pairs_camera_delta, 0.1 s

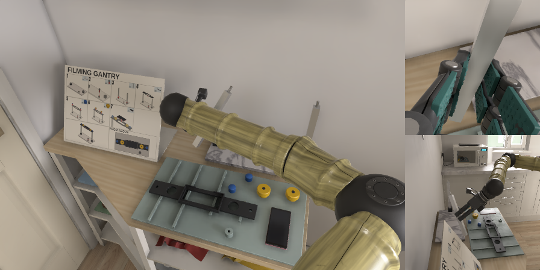R 19 -44 948, 37 9 93, 69 64 -34, 19. Camera 765, -5 -75 -66

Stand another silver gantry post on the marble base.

position x=+7 y=-11 z=+4 rotation rx=+3.3 ry=+0.5 rz=-9.1 grip=-19
